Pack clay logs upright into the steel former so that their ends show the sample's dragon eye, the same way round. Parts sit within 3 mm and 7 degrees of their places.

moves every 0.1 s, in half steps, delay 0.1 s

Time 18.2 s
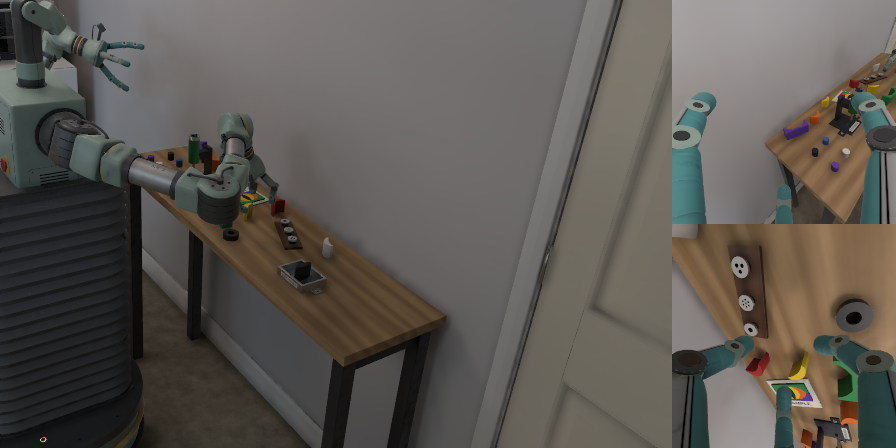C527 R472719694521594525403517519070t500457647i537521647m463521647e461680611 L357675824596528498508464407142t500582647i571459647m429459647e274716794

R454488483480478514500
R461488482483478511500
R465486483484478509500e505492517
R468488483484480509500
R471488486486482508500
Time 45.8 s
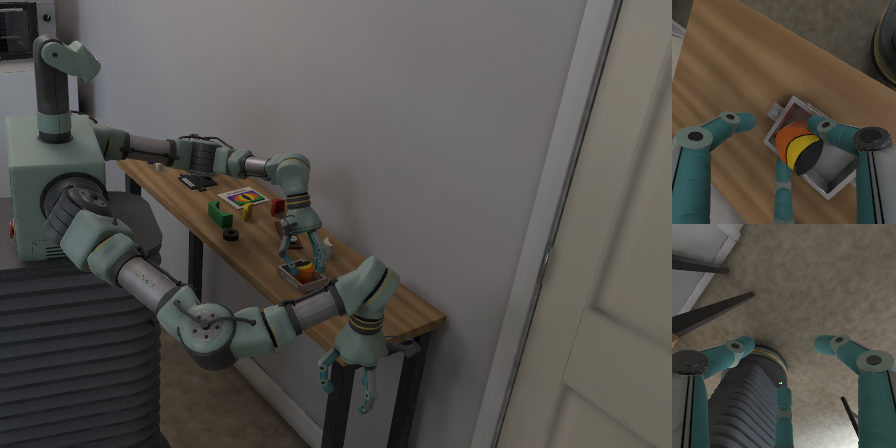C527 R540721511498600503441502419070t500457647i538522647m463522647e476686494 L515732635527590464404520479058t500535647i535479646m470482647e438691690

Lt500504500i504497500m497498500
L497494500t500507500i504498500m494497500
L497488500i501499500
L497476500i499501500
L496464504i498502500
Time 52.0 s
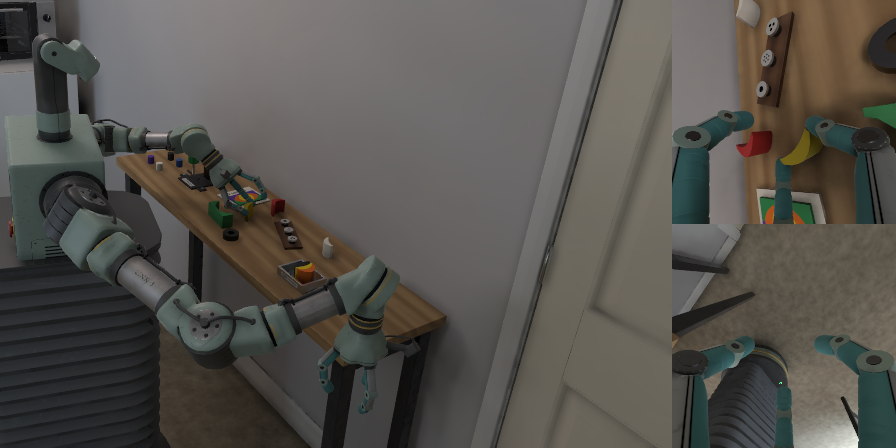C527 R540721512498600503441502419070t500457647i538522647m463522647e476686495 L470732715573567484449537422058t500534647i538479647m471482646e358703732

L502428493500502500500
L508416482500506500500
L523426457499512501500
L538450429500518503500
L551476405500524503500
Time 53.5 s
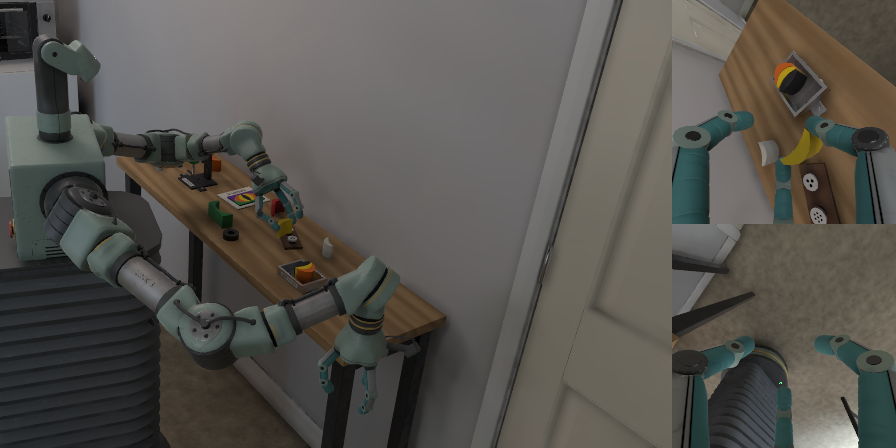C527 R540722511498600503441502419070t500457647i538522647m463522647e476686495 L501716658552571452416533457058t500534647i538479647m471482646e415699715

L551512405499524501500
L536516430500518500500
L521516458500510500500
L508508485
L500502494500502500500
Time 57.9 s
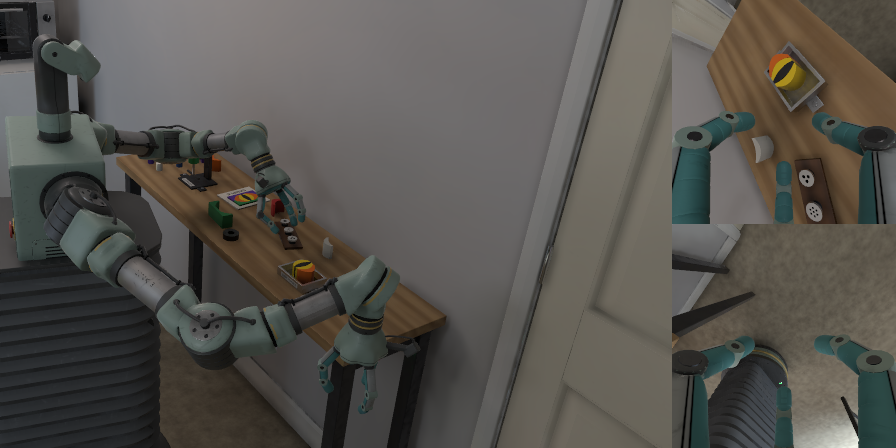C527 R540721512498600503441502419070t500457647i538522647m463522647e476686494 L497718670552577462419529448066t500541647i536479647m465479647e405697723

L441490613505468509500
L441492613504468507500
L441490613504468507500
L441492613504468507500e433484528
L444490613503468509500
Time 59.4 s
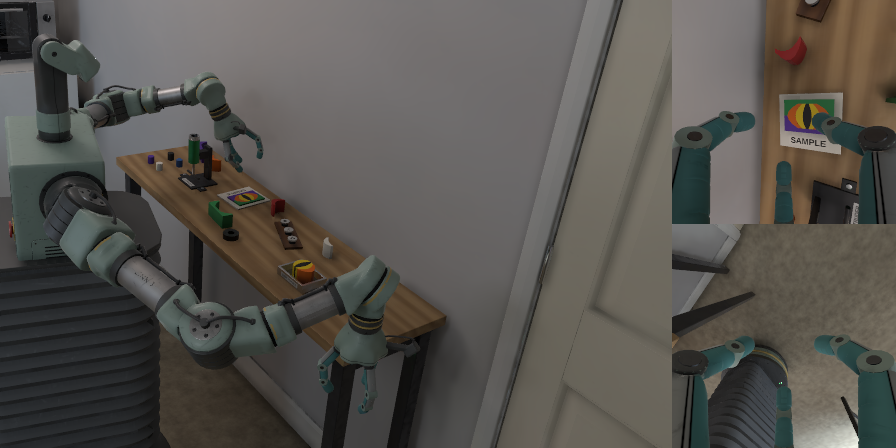C527 R540721512498600503441502419070t500457647i538522647m463522647e476686495 L458713751546588508474522406066t500541647i536479647m465479647e363680739

L444492613500468508500e496490501
L444496613500468508500
L444506610498468507500
L446518609498470507500
L447524607498470507500
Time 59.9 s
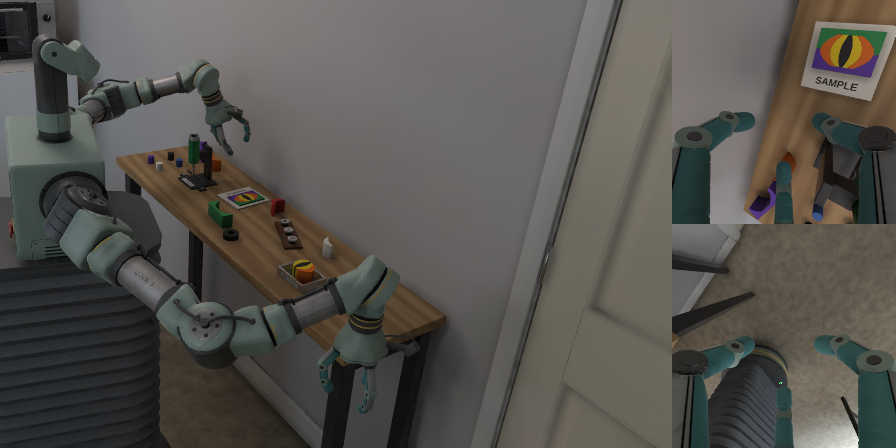C527 R540721512498600503441502419070t500457647i538522647m463522647e476686495 L446713778537591517498519402066t500541647i536479647m465479647e362677739

L449526603498470507500
L458520584498476507500
L469514557500482506500
L484506529
hold
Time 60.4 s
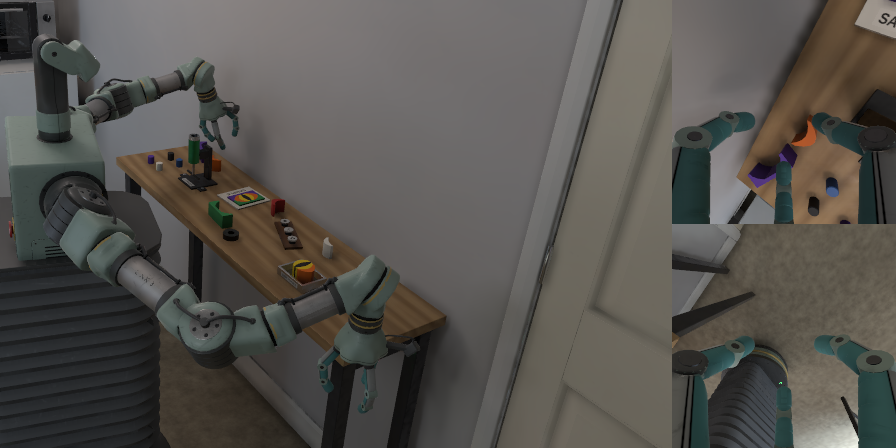C527 R540721512498600503441502419070t500457647i538522647m463522647e476686495 L436718797529593521515517403066t500541647i536479647m465479647e367676739

hold
hold
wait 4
L500496497
hold
hold
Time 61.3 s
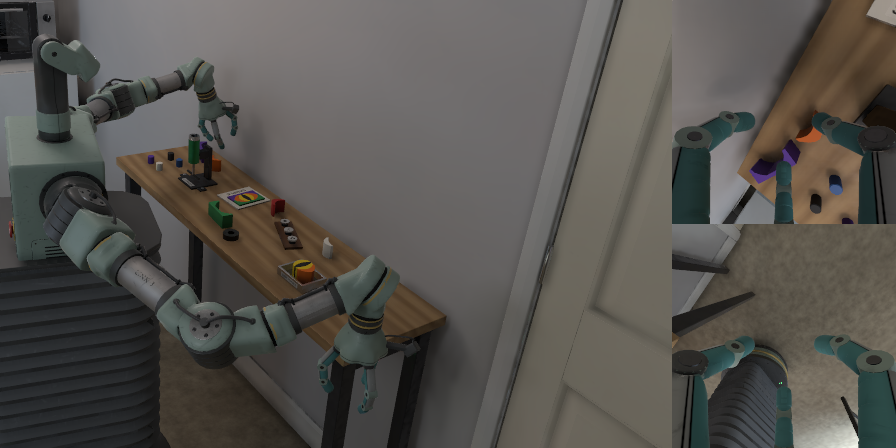C527 R540721512498600503441502419070t500457647i538522647m463522647e476686495 L436718799528593522516518403066t500541647i536479647m465479647e368676739

L499510496
L497524497500498500500
L497546500
L497558500499498499500
L499560499499498499500
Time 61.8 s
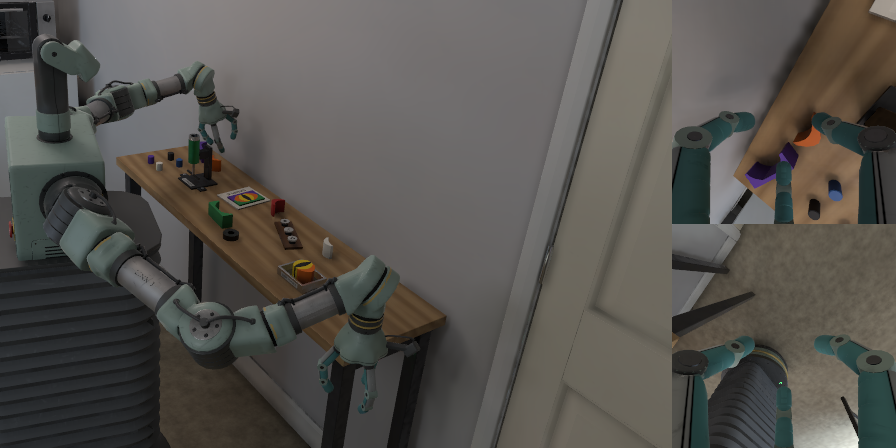C527 R540721512498600503441502419070t500457647i538522647m463522647e476686495 L436723799528593522517518403066t500541647i536479647m465479647e367678739

L499548499
L499530499
L499516499
hold
hold
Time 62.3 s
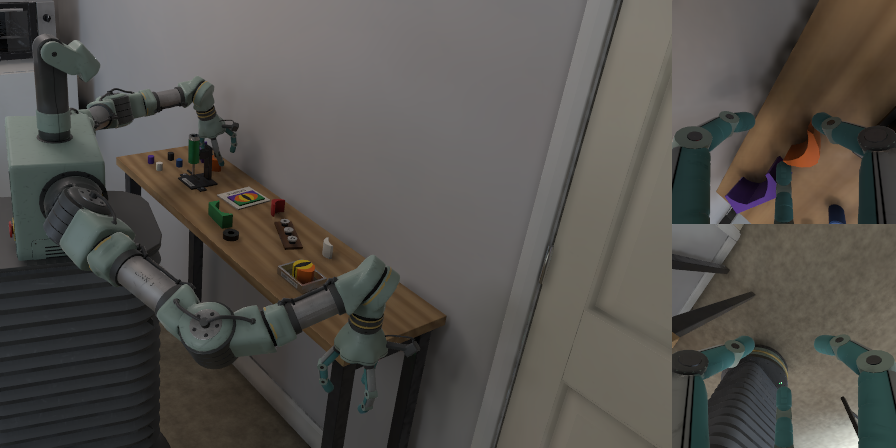C527 R540721512498600503441502419070t500457647i538522647m463522647e476686495 L436733799528593522518517403066t500541647i536479647m465479647e367683738

hold
Lt500493500m506504500
hold
hold
hold
Lt500497499m503502499
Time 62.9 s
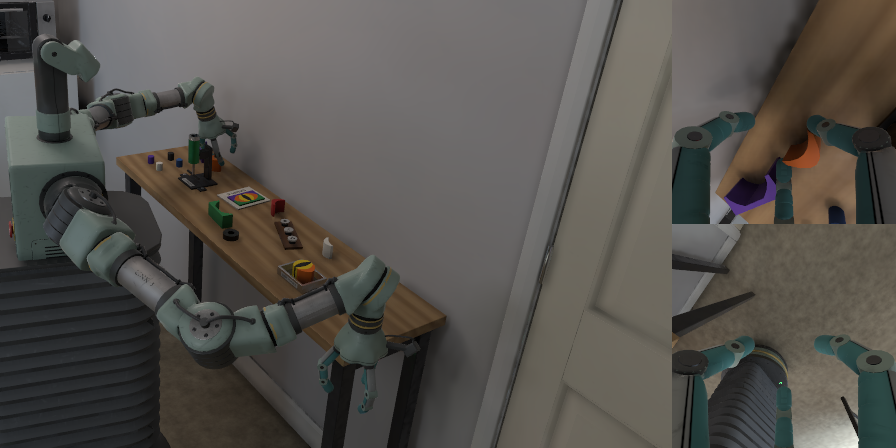C527 R540721512498600503441502419070t500457647i538522647m463522647e476686495 L436734799528593522518517403059t500535647i536479647m469482647e367683738

Lt500496499m504503499
Lt500495499m506504499
Lm506505499
Lt500495499m506506498
Lm505507498
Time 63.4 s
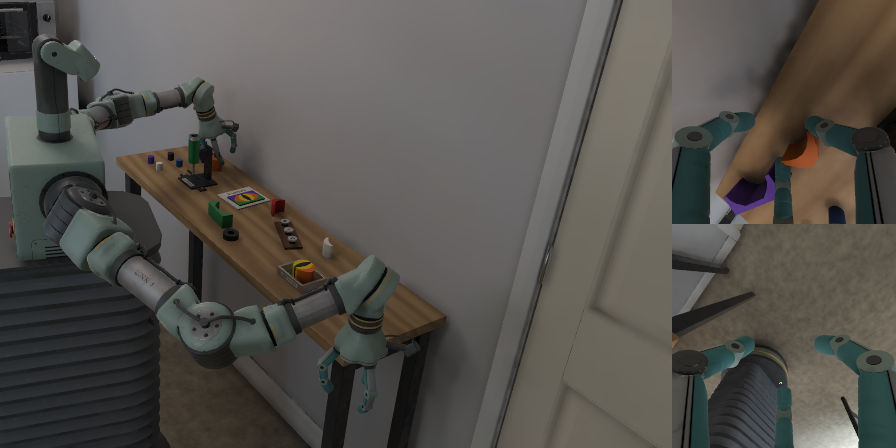C527 R540721512498600503441502419070t500457647i538522647m463522647e476686495 L436734799528593522518517403057t500534647i536479647m471482647e367683738

hold
hold
L497482497
L497464497
L499434496
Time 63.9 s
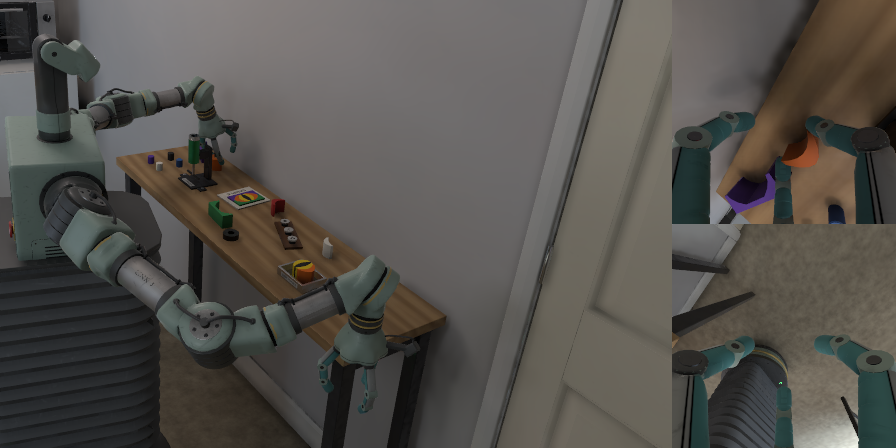C527 R540721512498600503441502419070t500457647i538522647m463522647e476686495 L436731799528593522518517403057t500534647i536479647m471482647e367682738

L503414489500502500500
L514414468500508500500
L523430446500516500500e501484501
L536456419500522500500
L546476400499528501500
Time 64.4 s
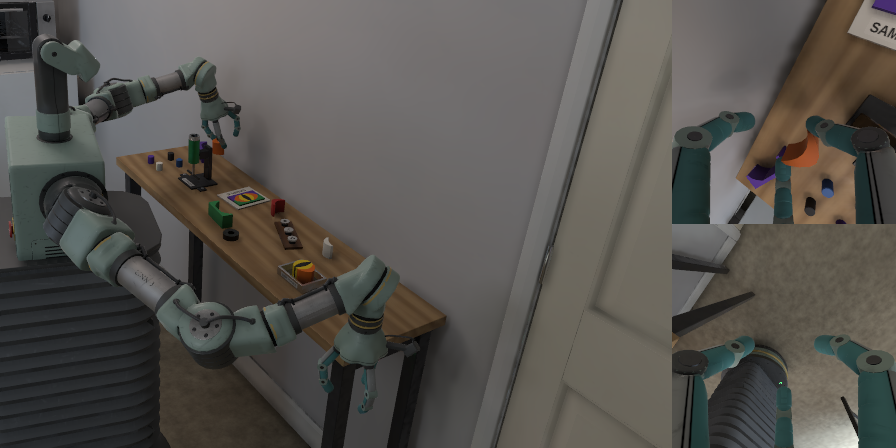C527 R540721512498600503441502419070t500457647i538522647m463522647e476686495 L440715790530593520510518402057t500534647i536479647m471482647e366676739

L552490388499530501500
L553494384499532501500
L553498384499532501500
L553498384499532501500
L554500386497532500500
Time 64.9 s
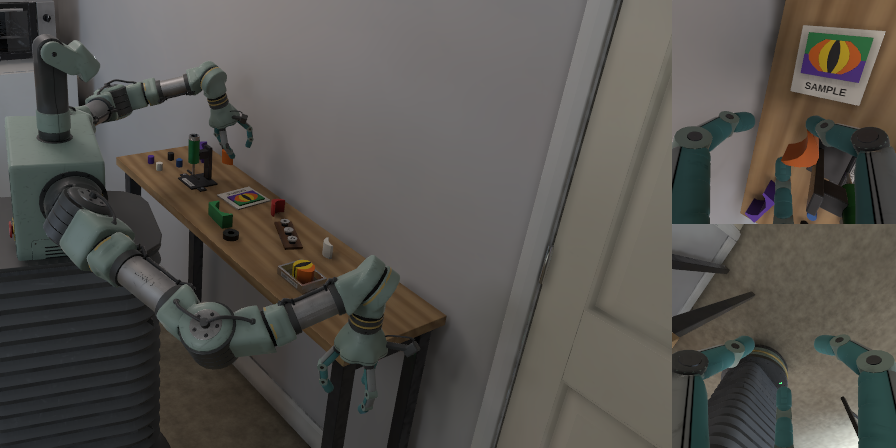C527 R540721512498600503441502419070t500457647i538522647m463522647e476686495 L453714763533594512485517403057t500534647i536479647m471482647e367677739

L554500386499532499500
L554500386499532499500
L553500384500532500500e558518489
L552500386499532501500
L553502387499532501500
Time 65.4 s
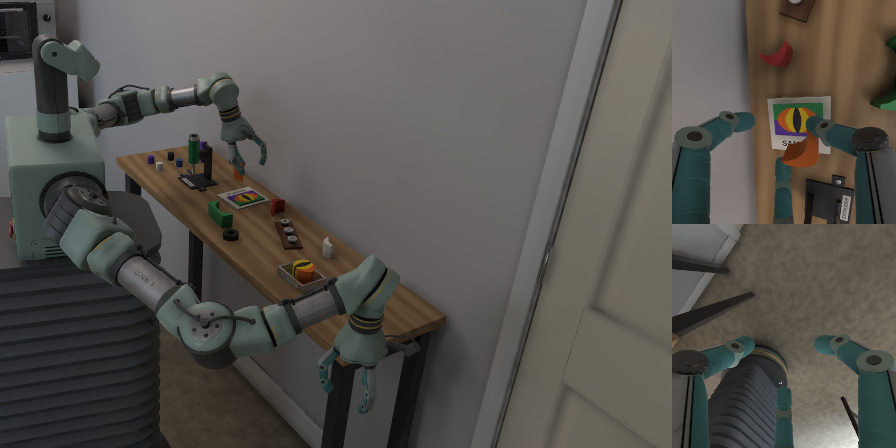C527 R540721512498600503441502419070t500457647i538522647m463522647e476686495 L464714739534594504462517409057t500534647i536479647m471482647e375679738

L553500387499532501500
L554500386499532501500
L553500387499532501500
L552500386500532500500
L552500386500532500500e583510463
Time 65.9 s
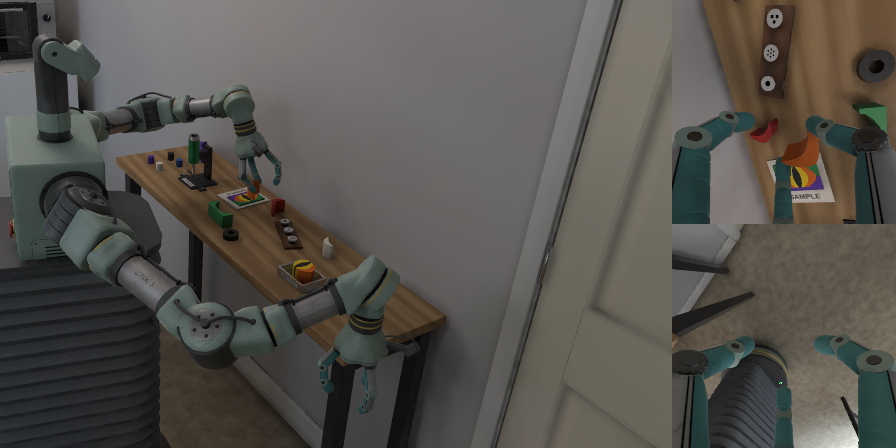C527 R540721512498600503441502419070t500457647i538522647m463522647e476686495 L478715709533594493438516423057t500534647i536479647m471482647e395681732

L553500387500532500500
L553500387497532500500
L554500388499532499500
L553500387500532500500
L553500387500530500500e587498435
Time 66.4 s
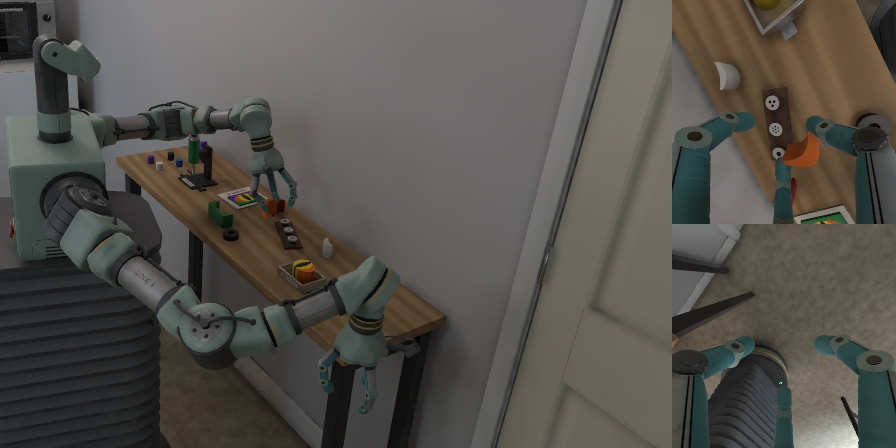C527 R540722511498600503441502419070t500457647i538522647m463522647e476686495 L490716684530594486422516440057t500534647i536479647m471482647e410682724

L553500387500530500500e586500428
L553500387500532500500
L553502387500532500500e577480422
L552502388500532500500
L547506398500528500500
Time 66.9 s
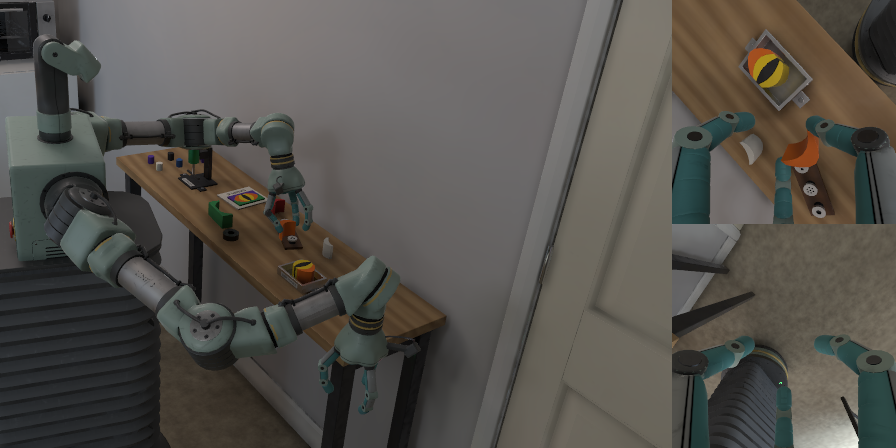C527 R540721511498600503441502419070t500457647i538522647m463522647e476686494 L504717654524595478408515464057t500534647i536479647m471482647e432678704

L540510411500524500500
L529512437499518499500
L517512462499512499500
L505508485
hold
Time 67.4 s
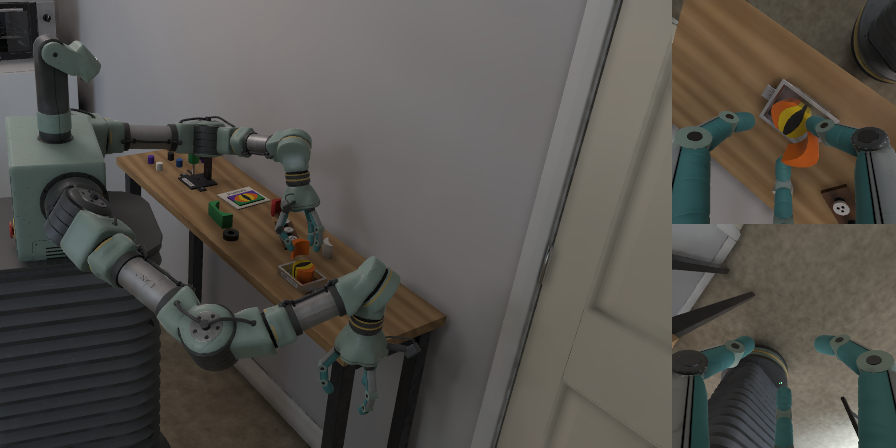C527 R540722511498600503441502419070t500457647i538522647m463522647e476686494 L511720640520595475404515477057t500534647i536479647m471482647e440678692

hold
hold
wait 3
L496496504
hold
hold
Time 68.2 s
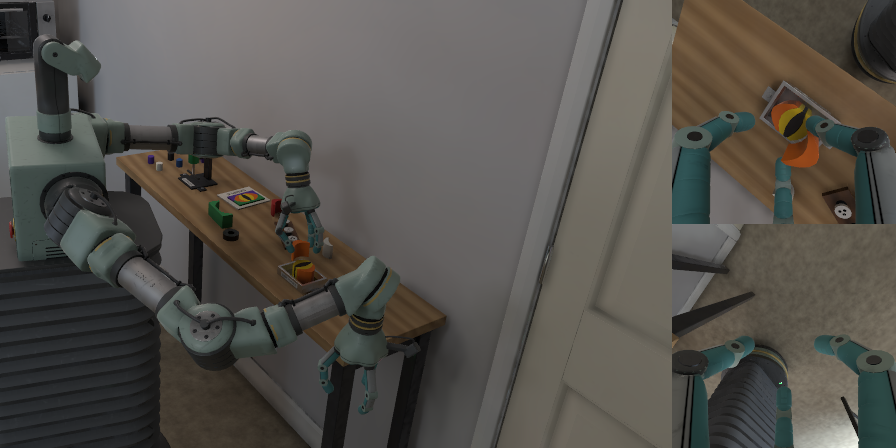C527 R540722511498600503441502419070t500457647i538522647m463522647e476686494 L511720640520595475404515477057t500534647i536479647m471482647e440678692

hold
L497510500501500501500
L496524501
L496542501
L499550501501502501500e503534486
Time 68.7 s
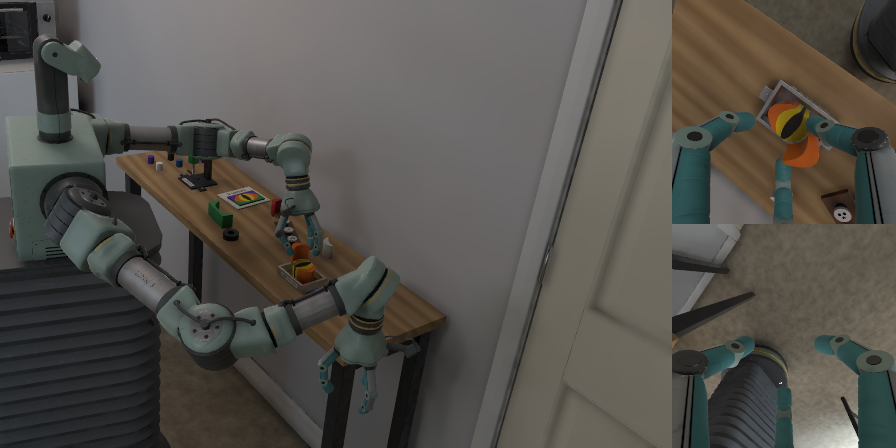C527 R540722511498600503441502419070t500457647i538522647m463522647e476686494 L511723640520595476404514477057t500534647i536479647m471482647e440679692

L499548499e505536482
L500534497
L500520497501500501500
L499508499
hold
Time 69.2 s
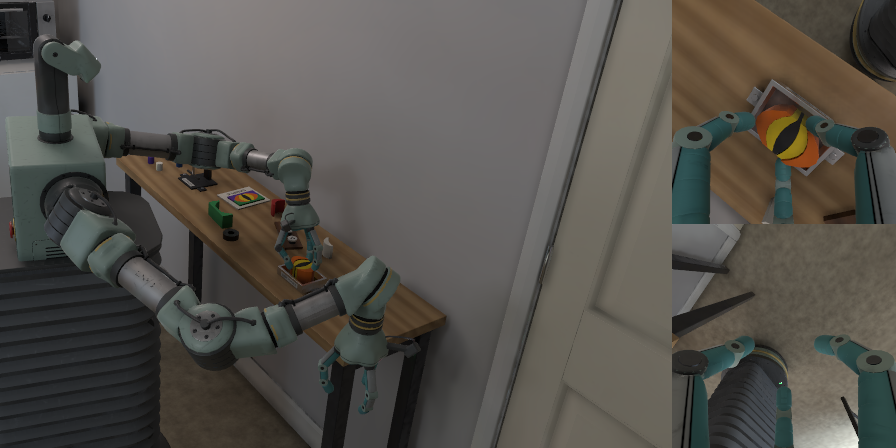C527 R540722511498600503441502419070t500457647i538522647m463522647e476686494 L511732640518596476403513478057t500534647i536479647m471482647e440685690

hold
hold
L497500503t500499500m500501500
Lt500499500m500501500
Lt500501500i501500500m499500500
Lt500502500i502499500m498499500
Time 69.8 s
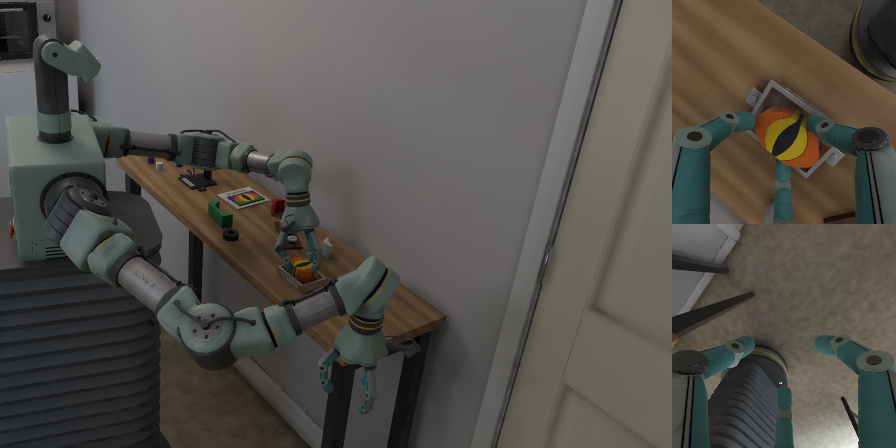C527 R540721511498600503441502419070t500457647i538522647m463522647e476686494 L511733640518596477403513478059t500535647i536479647m470481647e440685690

Lt500503500i504498500m497499500
Lt500504500i505497500m496498500
L497494500t500513500i510494500m488494500
L497488500t500520500i516491500m482490500
L497472500t500525500i521488500m477488500
L497452500t500522499i518489499m480489499
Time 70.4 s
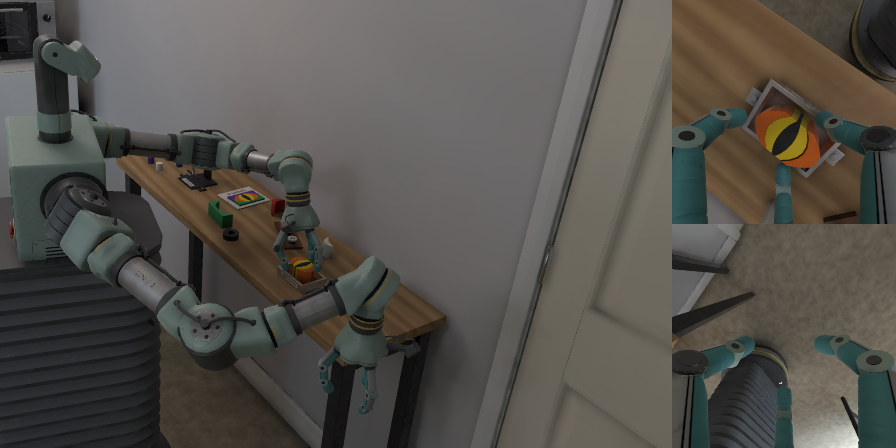C527 R540722512498600503441502419070t500457647i538522647m463522647e476686494 L511732640518596477403513478083t500548647i546473647m460476647e440685690

L497422500i510494499
L497402500i502499499
L497408500t500502500i498501500
L497430500
L496462501
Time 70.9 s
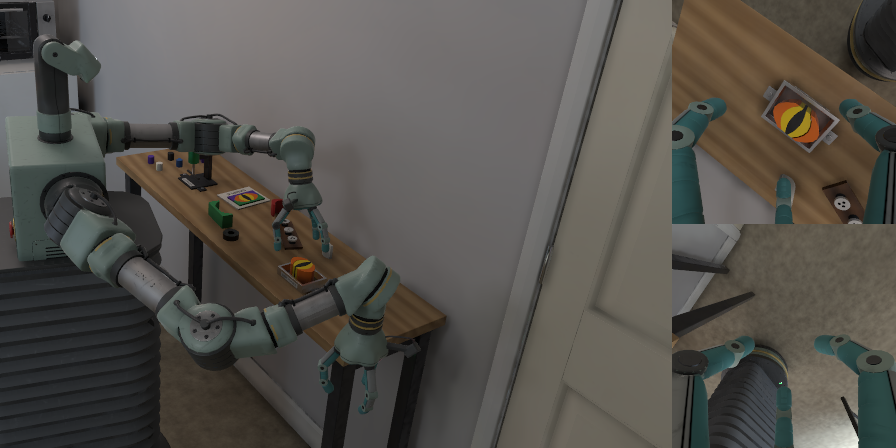C527 R540721511498600503441502419070t500457647i538522647m463522647e476686494 L511716640518595477403513478124t500570646i562464646m440465646e441674690

hold
L496496501
hold
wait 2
L497498500497498500500
L493500498493496501500
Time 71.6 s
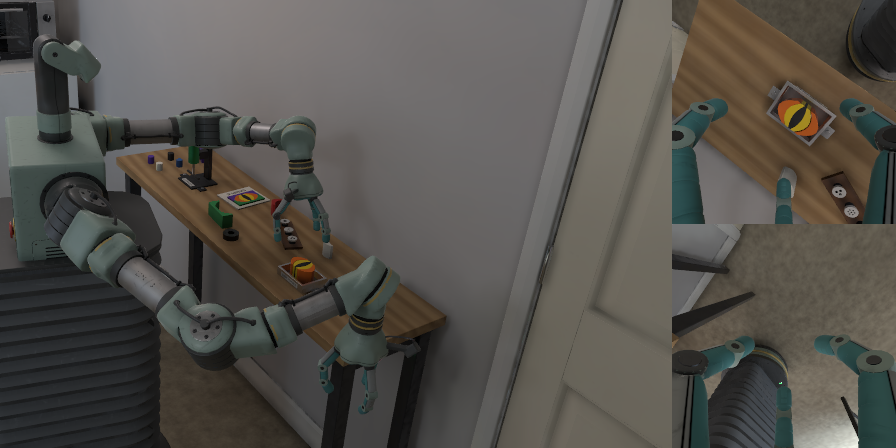C527 R540722511498600503441502419070t500457647i538522647m463522647e476686494 L511711640518596477403513478124t500570647i561465646m440465646e442670690

L490502498489494502500
L487504495484492504500
L483504494479490506500
L480504491474488508500e490526515
L478504491470484512500e485526519
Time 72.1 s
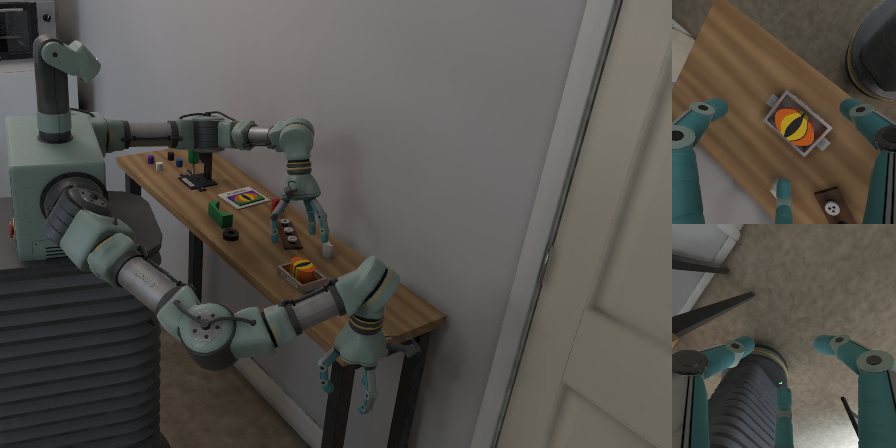C527 R540722511498600503441502419070t500457647i538522647m463522647e476686494 L509712638516593466405506471124t500570647i561465646m440465646e440674692

L475502491466480513500e482526525
L472500491461478517500e478534526
L471496492457476518500e474538530
L469492493453472523500e469542532
L468486498450470525500e464546534
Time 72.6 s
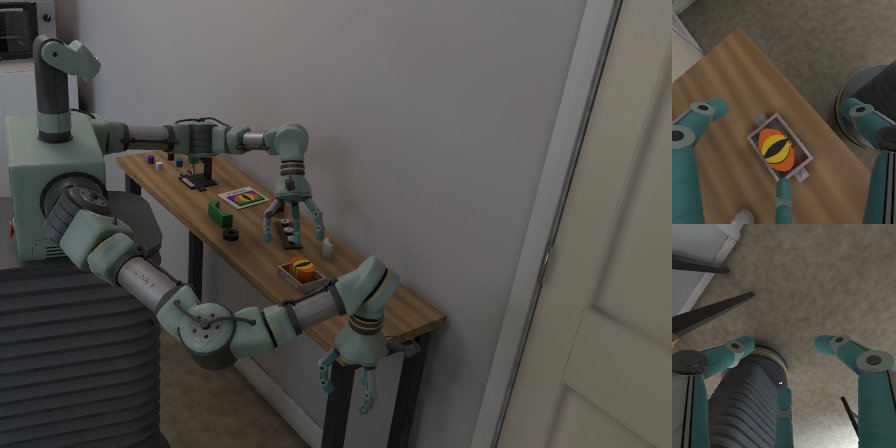C527 R540722511498600503441502419070t500457647i538522647m463522647e476686494 L503712635513579440413480455124t500570647i561465646m440465646e433683701

L465478503445468529500e458548537
L464472509442466532500e452550540
L464464514438464536500e446552539
L464460523435464542500e441550539
L464452534433464546500e435550539
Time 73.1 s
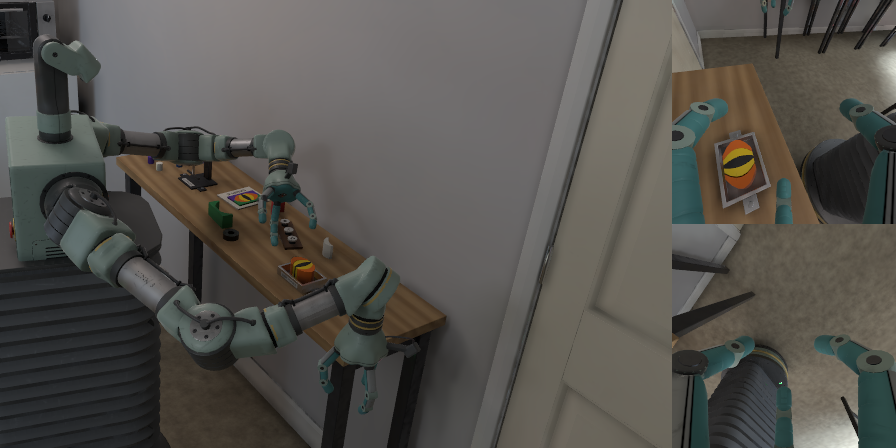C527 R540722512498600503441502419070t500457647i538522647m463522647e476686494 L496706636515552416435441452124t500570647i561465646m440465646e424693709

L463448546432464550500e429548539
L464442555429464553500e425546537
L465438568426466556500e420544534
L465438580423468558500e416540533
L463440589422472563500e411534531
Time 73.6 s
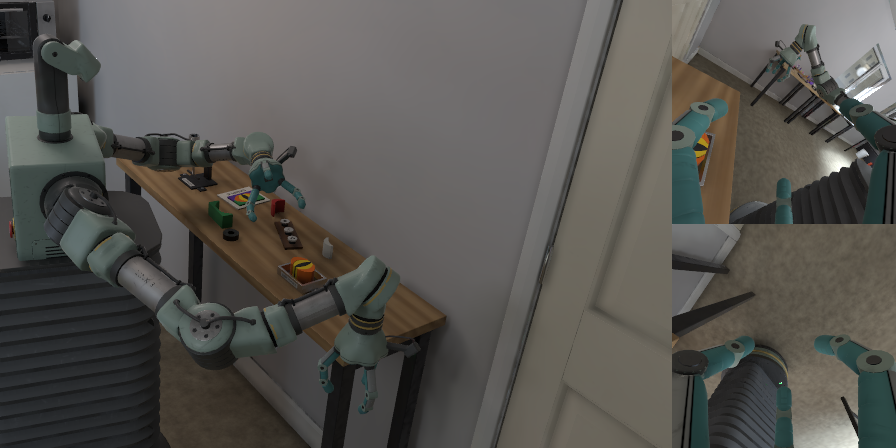C527 R540721511498600503441502419070t500457647i538522647m463522647e476686494 L488691650532504405486402491124t500570647i561465646m440465646e402705720

L462440599419476565500e408526531
L461444608416478565500e406522528
L461448613416480565500e403516525
L460454618413484565500e403508522
L460458618413488565500
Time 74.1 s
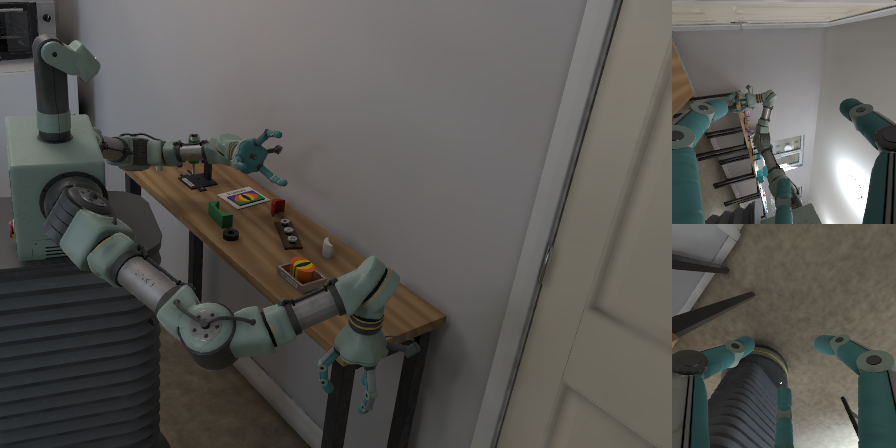C527 R540721512498600503441502419070t500457647i538522647m463522647e476686495 L482679673553472420529417548124t500570647i561465646m440465646e384709727

L458468616410492565500
L458474613410494562500
L460482606410496562500
L460488598410498560500
L461496587410500560500
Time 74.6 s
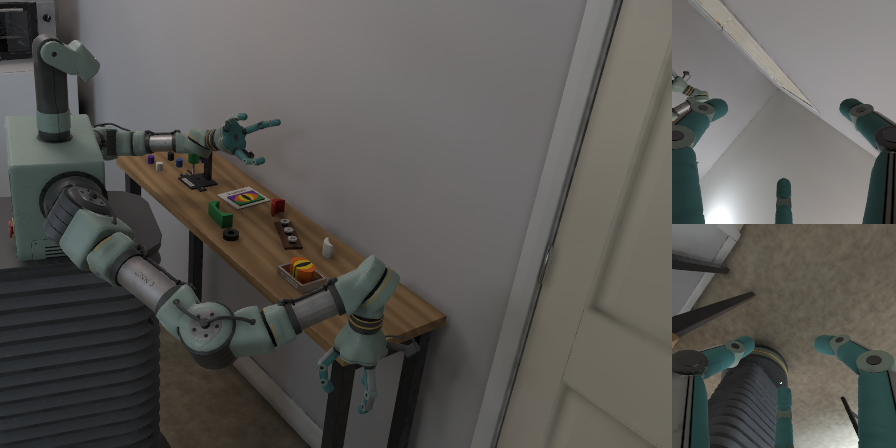C527 R540721512498600503441502419070t500457647i538522647m463522647e476686495 L473672703579461453551500586124t500570647i561465646m440465646e356704732

L462504577411500557500
L465510565412500555500
L470516556413500554500
L476524547413498554500e455462501
L480532540414494551500e463474499
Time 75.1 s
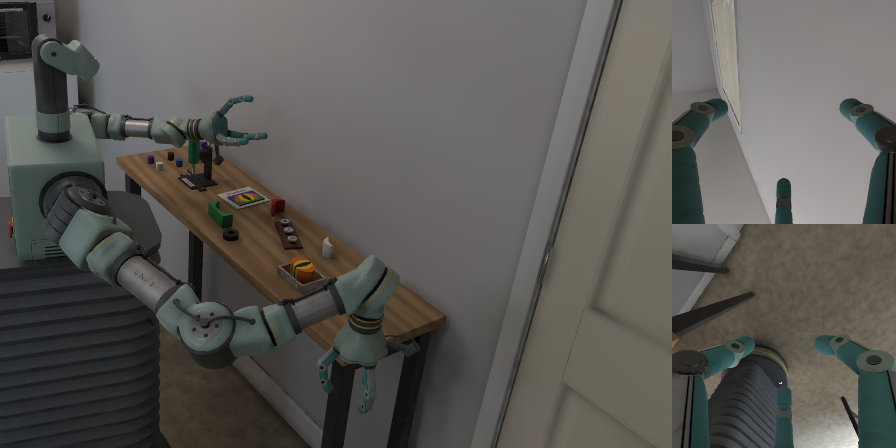C527 R540721512498600503441502419070t500457647i538522647m463522647e476686495 L466675718593474475536569563124t500570647i561465646m440465646e342695734

L485542536414490548500
L485550531417490546500
L482556525418488544500
L480558519422488543500
L476558512427488542500
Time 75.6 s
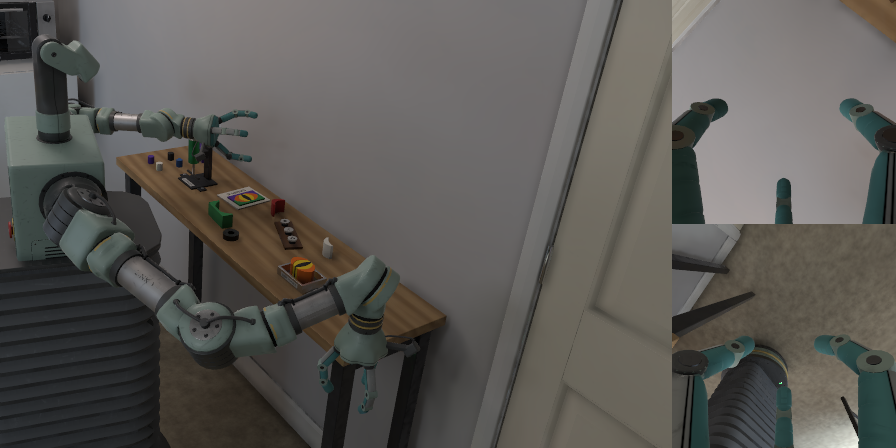C527 R540721512498600503441502419070t500457647i538522647m463522647e476686495 L463689727600505492495600496124t500570647i561465646m440465646e334692732

L472556505432488539500e489504494
L468554498435488536500e487508493
L465550492440488535500e489514491
L465542489447490534500e490502495
L465536486452490531500e492500497
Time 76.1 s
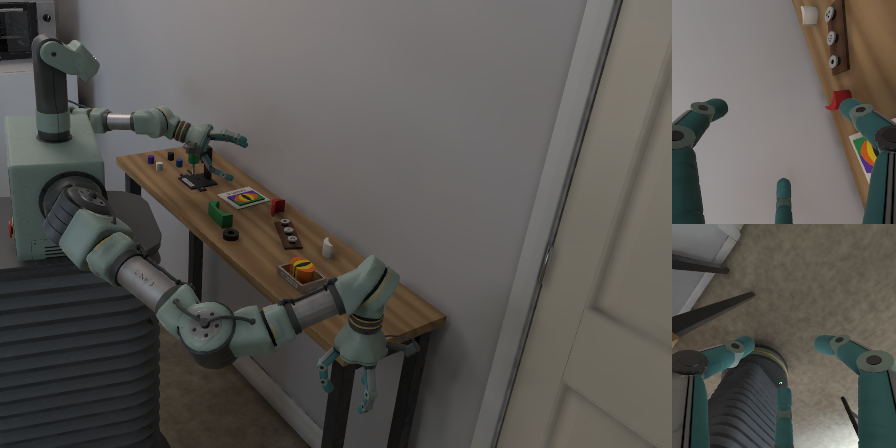C527 R540721512498600503441502419070t500457647i538522647m463522647e476686495 L457702727596529492472582451124t500570647i561465646m440465646e330692731

L465530486458492528500e490494498
L467524485462492527500e493496498
L471518486470494523500e494492500
L474514486474494519500e497494500
L476512489480496516500e496490501
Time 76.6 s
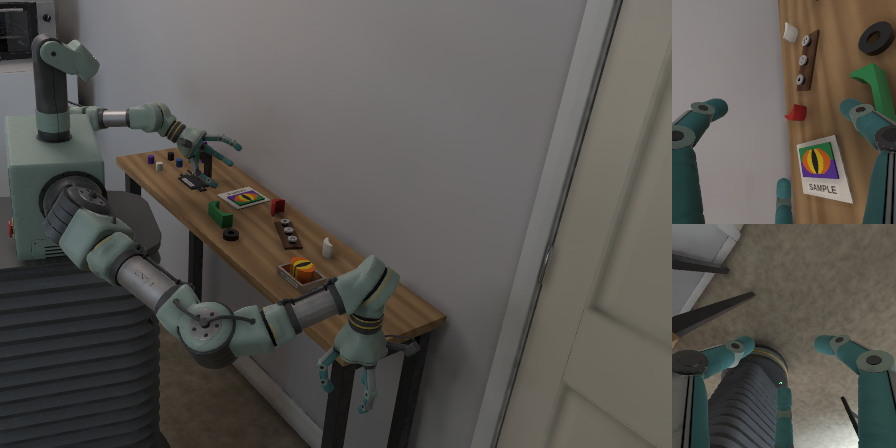C527 R540721512498600503441502419070t500457647i538522647m463522647e476686495 L450709723588546487460555426124t500570647i561465646m440465646e328692730

L480506491484496512500e499492501
L486504494487498510500e500492503
L490502495
L493500498497500503500
L496498498
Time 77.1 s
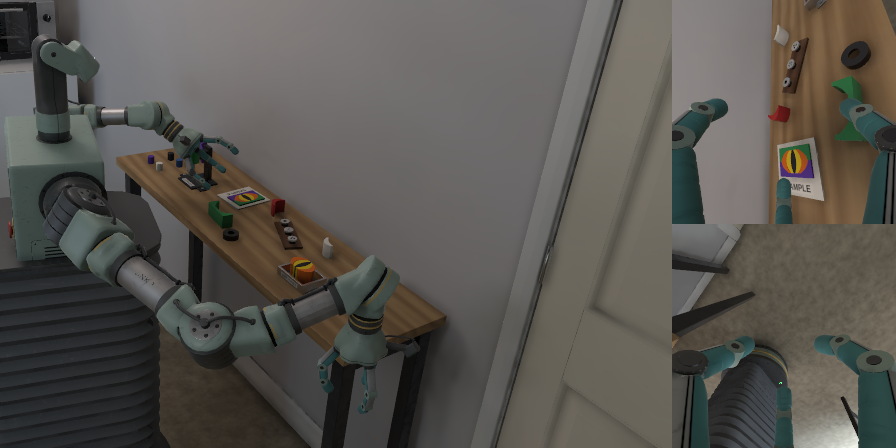C527 R540721512498600503441502419070t500457647i538522647m463522647e476686495 L446711722584551483458543420124t500570647i561465646m440465646e327691730

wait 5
L496498498
L497498497
hold
hold
hold
